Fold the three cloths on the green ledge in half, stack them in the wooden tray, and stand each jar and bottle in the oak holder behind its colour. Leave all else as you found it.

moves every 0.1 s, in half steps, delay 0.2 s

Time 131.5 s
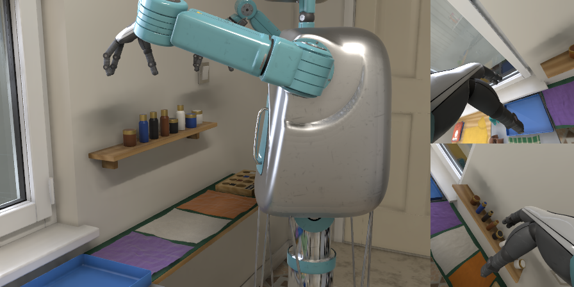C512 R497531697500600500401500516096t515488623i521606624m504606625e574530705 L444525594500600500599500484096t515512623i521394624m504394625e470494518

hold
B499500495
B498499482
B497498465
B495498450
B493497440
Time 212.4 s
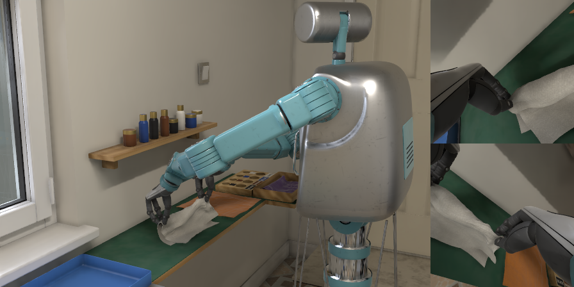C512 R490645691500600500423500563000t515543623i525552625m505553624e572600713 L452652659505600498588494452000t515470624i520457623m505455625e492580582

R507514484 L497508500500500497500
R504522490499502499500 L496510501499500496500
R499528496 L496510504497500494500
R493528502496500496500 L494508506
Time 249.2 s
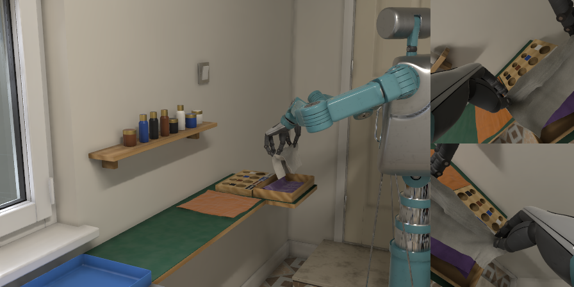C512 R583622810500600500410500545000t515539625i522552626m504550626e665586840 L559622769499600499585500447000t515464624i521450625m504450625e583571683

hold
hold
hold
hold
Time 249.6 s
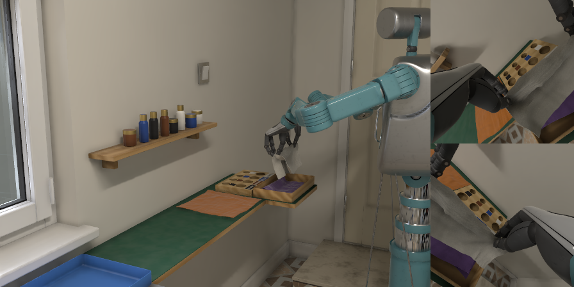C512 R583622810500600500410500545000t515539625i522552626m504550626e665586840 L559622769499600499585500447000t515464624i521450625m504450625e583571683

hold
hold
hold
hold
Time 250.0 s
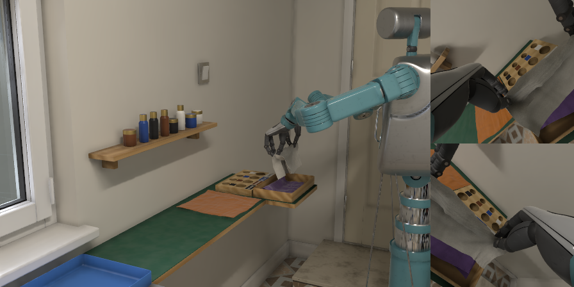C512 R583622810500600500410500545000t515539625i522552626m504550626e665586840 L559622769499600499585500447000t515464624i521450625m504450625e583571683

hold
R504502499 L504500499
R507502496 L508502497
R511506494 L513504496
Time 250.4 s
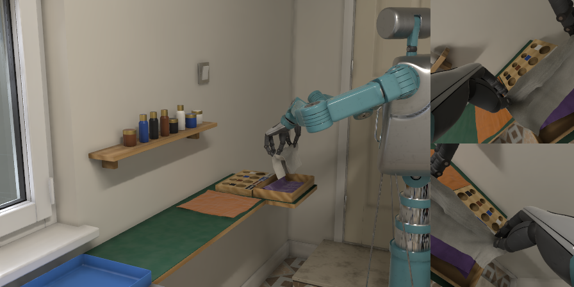C512 R583622810500600500410500545000t515539625i522552626m504550626e665587840 L560622769499600499585500447000t515464624i521450625m504450625e583571683

R515508493499498499500 L515506493500500497500
R520512491 L521510490
R522514488499498499500 L524514490500498497500
R525520488499498496500 L528520488499498496500
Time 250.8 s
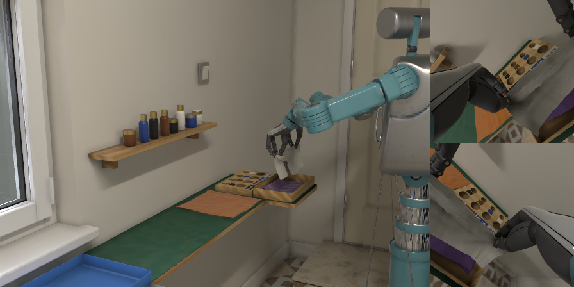C512 R586623808501600500410501544000t515539625i522552626m504550626e667588840 L562623768500600499585499447000t515464624i521450625m504450625e583572681

R525526488 L527524487
R522530488499500496500 L525530488499500496500
R518532490497500494500 L521532490497500494500
R511536494496500493500 L511536494496500493500
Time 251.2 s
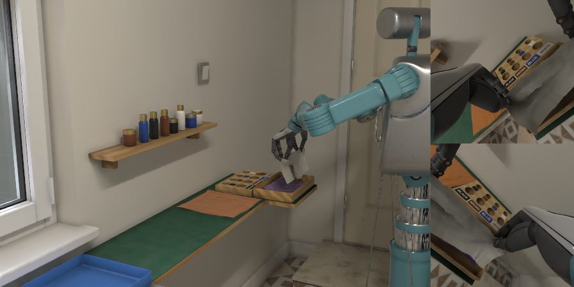C512 R591628806503600499410503543000t515539625i522552626m504550626e670591840 L568628765502600499585497448000t515464624i521450625m504450625e585574679

R501538499496500493500 L500536500496500493500
R486532506496500493500 L489534506496500493500
R476528513497500492500 L479528513496500493500
R472524517497500492500 L471526516496500493500
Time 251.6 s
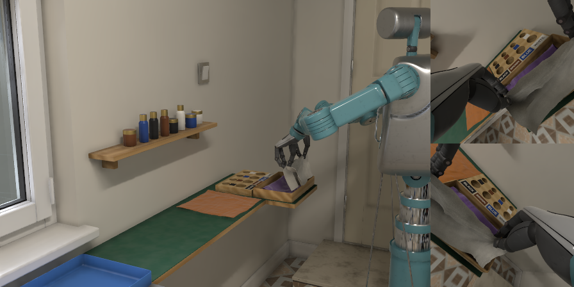C512 R593636805508600496410509543000t515539625i522552626m504550626e671593839 L570635765507600496585491448000t515464624i521450625m504450625e586577681

R471524516496500493500 L469524517496500493500e495498528
R471526516496500493500 L471526516496500493500e496498530
R471526516497500494500 L471526516496500493500
R473526516497500494500 L472526515496500493500
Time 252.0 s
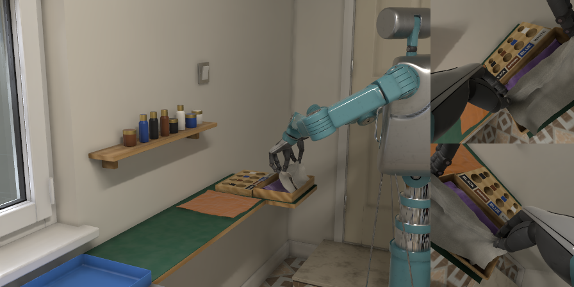C512 R587641808514599493411516543000t515539625i522552626m504550626e666592836 L564641768513599492584485448000t515465624i521450625m504450625e585577687

R473526516497500494500 L472526515497500494500
R473526516 L473528516
R473526513 L475528515
R478526512500500500500 L478526512
